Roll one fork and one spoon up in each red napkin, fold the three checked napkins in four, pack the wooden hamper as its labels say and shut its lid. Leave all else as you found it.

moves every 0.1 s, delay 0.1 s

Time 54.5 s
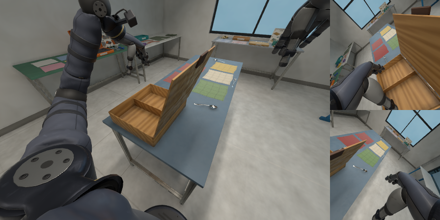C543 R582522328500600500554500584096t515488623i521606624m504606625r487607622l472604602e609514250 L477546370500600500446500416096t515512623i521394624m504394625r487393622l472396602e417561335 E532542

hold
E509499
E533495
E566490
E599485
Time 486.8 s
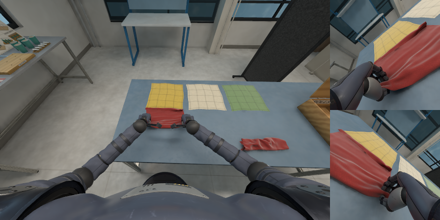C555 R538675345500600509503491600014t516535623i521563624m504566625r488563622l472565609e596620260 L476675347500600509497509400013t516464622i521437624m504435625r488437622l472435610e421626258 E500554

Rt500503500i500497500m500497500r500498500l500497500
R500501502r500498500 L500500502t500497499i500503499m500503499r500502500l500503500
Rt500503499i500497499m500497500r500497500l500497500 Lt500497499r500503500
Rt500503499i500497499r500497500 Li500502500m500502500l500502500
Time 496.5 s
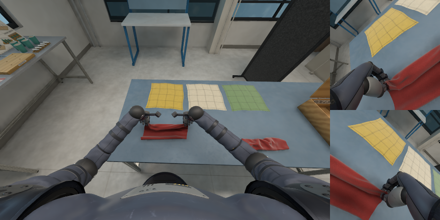C555 R539664339499597476502524597000t515542623i521556626m503555625r488550622l472552609e595617268 L475664340499597476497476403000t516457623i522444626m505445625r488450622l472447610e424624266 E500554

R500509510502500500500 L500509509502500500500
R501509510502500500500 L500509509
R501509509503500500500 L500509509503500500500
R500508508504500500500 L500508508504500500500
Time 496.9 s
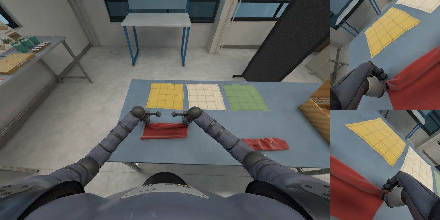C555 R539668342500598478502522598000t515542623i521556626m503555625r488550622l472552609e593618269 L475668344499598478497478403000t516457623i522444626m505445625r488450622l472447610e425624267 E500554

R500508507505500500500 L501507507505500500500
R499506506505500500500 L501506506505500500500
R499505505505500500500 L501506505505500500500e498500498
R499504504505500500500 L500505504505500500500
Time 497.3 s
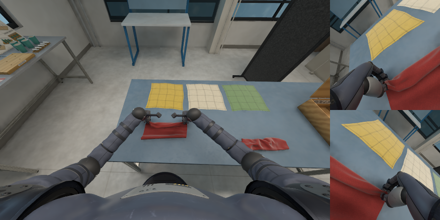C555 R539671346500599484502516599000t515542623i521556626m503555625r488550622l472552609e592619269 L475671348499599484497484401000t516457623i522444626m505445625r488450622l472447610e426624267 E500554

R499504503504500500500 L500503503504500500500
L501502501
hold
hold
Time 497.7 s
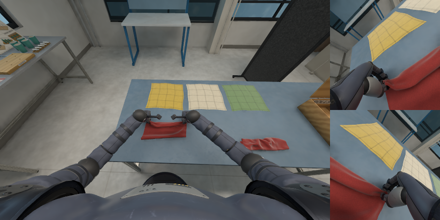C555 R539673348500599489502511599000t515542623i521556626m503555625r488550622l472552609e592619268 L475673349499599489497489401000t516457623i522444626m505445625r488450622l472447610e425624266 E500554

hold
R500500498501500500500t502513495i500490496m501497499r500501500 L500499498501500499500t501488495i498509496m500503498r500499500
R500499496502500500500t501505498i500495498m501500500r500505500l500504500e504499498 L500499497502500499500t500496498i499504498m500500499r500495500l500496500
R500499495502500500500t500492500i500505499m500507500r500511500l500511500 L500499496502499500500t499509501i499495500m500493501r500492500l500490500
